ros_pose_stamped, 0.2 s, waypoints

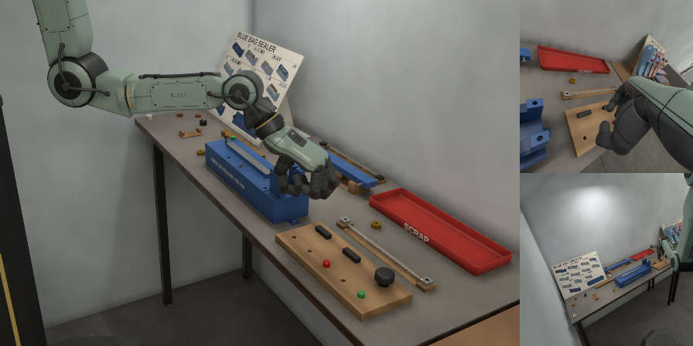R 443 -362 116, 3 -3 -100, 57 -82 4, 12, tips 22 34 129, 23 79 131, 7 52 89, -13 48 79. Base. Camera -225 -1154 671, 51 74 -43, 83 -56 2
pose: {position: {x: 0.4427, y: -0.3623, z: 0.1161}, orientation: {x: 0.954, y: 0.300, z: 0.011, w: 0.017}}
gripper: {position: 0.0121}
thumb: {thumb_x: 0.0221, thumb_y: 0.0344, thumb_z: 0.1291}
index: {index_x: 0.0231, index_y: 0.0788, index_z: 0.1305}
middle: {middle_x: 0.0075, middle_y: 0.0523, middle_z: 0.0890}
ring: {ring_x: -0.0135, ring_y: 0.0484, ring_z: 0.0795}
base: {forward: 0.0000, left: 0.0000, turn_left: 0.000}

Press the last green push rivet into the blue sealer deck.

pose: {position: {x: 0.4319, y: -0.4123, z: 0.1020}, orientation: {x: 0.959, y: 0.284, z: 0.007, w: 0.026}}
gripper: {position: 0.0115}
thumb: {thumb_x: 0.0222, thumb_y: 0.0343, thumb_z: 0.1291}
index: {index_x: 0.0230, index_y: 0.0789, index_z: 0.1304}
middle: {middle_x: 0.0074, middle_y: 0.0524, middle_z: 0.0893}
ring: {ring_x: -0.0135, ring_y: 0.0482, ring_z: 0.0793}
